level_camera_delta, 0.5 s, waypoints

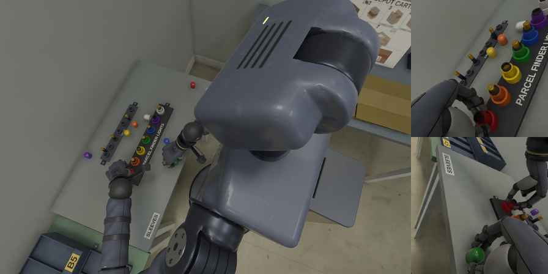R -127 894 207, 0 100 0, -87 0 -49, 21, tips 15 28 125, 24 65 126, 6 65 126, -10 40 66, -21 39 59. L -321 871 155, 0 100 0, 63 0 -78, 17, tips 15 -31 124, 24 -63 125, 6 -64 126, -10 -43 56, -22 -42 51. Base. Camera 1777, 0 94 34, 100 0 0

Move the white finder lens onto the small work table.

R499497501501501500481t505537484i496479492m499483492r500501497l500500498 L499484501500500500518t500510500i500491500m500491500r500502504l500501503 B500500500
